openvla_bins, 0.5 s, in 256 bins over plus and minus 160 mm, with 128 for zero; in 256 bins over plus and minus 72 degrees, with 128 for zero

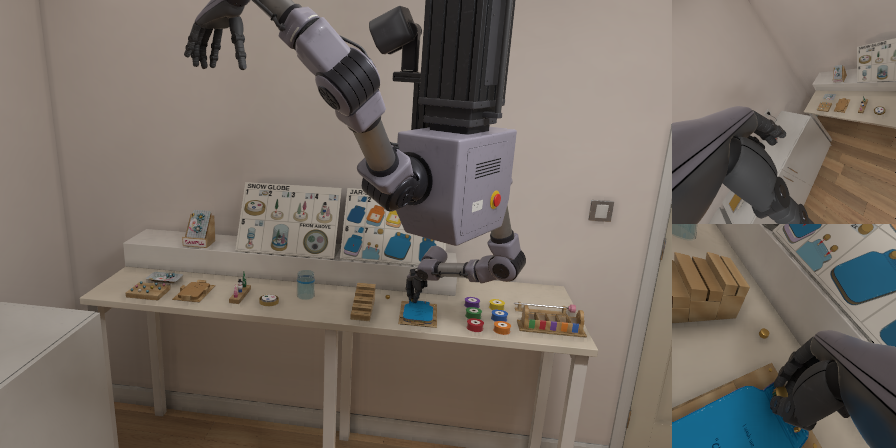R 295 283 2151, -2 96 28, -35 -27 90, 8, tips 16 35 123, 22 59 125, 5 58 124, -12 43 56, -28 40 51. L -235 -340 1197, -2 96 29, 74 21 -64, 96, tips 15 12 123, 26 -105 124, 5 -106 125, -16 -106 122, -40 -102 103. Base. Camera 1783, 2 -96 -29

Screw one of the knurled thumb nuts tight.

128 128 129 127 226 158 0 128 129 127 128 127 127 128 128 128 128 128 128 128 128 128 128 128 128 128 128 128 255 128 128 128 128 128 128 128 128 128 128 128 128 128 128 128 128 128 128
